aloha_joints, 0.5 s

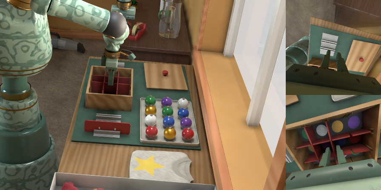R joints 74 8 -116 80 -126 70 78, 400 -21 840, 0 0 -100, -29 -96 0, 20. L joints 89 37 -111 83 -113 78 -83, 508 241 957, 0 0 -100, 96 -29 0, 20. Torso joints 433. Base. Camera -31 -1631 1768, 29 81 -51, 95 -29 9
[1.548, 0.653, -1.931, 1.442, -1.974, 1.369, -1.445, 0.19, 1.294, 0.143, -2.016, 1.401, -2.199, 1.228, 1.365, 0.18, 0.433, 0.000, 0.000, 0.000]

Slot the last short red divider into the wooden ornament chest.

[1.549, 0.653, -1.931, 1.444, -1.975, 1.370, -1.443, 0.19, 1.424, 0.372, -2.061, 1.709, -2.223, 1.243, 1.416, 0.29, 0.432, 0.000, 0.000, 0.000]
